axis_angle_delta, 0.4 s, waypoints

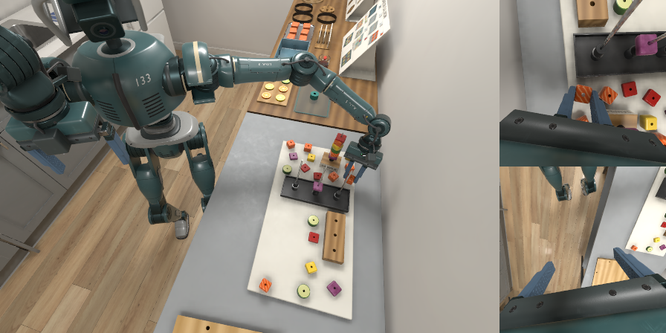R 417 -2 1292, 0 0 -100, 0 100 0, 110. L 337 687 918, 28 -25 -93, -68 -73 0, 27. Base. Camera 742 250 1659, -57 9 -81, 18 98 -1

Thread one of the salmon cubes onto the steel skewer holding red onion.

right position: 0.0 0.0 0.0
left position: 0.0 -0.4 9.2; rotation: 0.12 -0.04 0.99 1.0; gripper: 2.4
base: 0.0 0.0 0.0
